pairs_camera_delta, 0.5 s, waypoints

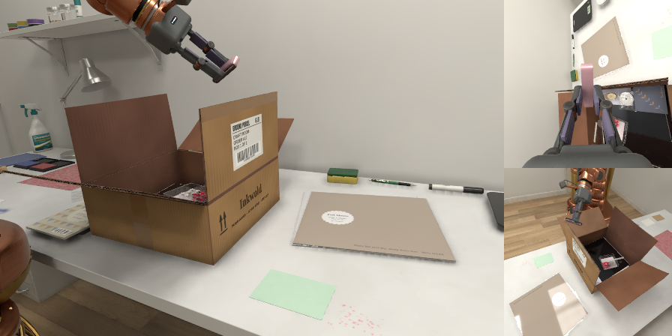R -67 -197 637, 76 51 40, -33 84 -43, 18. Camera 374, -5 -96 -29

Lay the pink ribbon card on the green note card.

position x=+71 y=+54 z=-88 rotation rx=-8.9 ry=+4.7 rz=+3.4 grip=-3
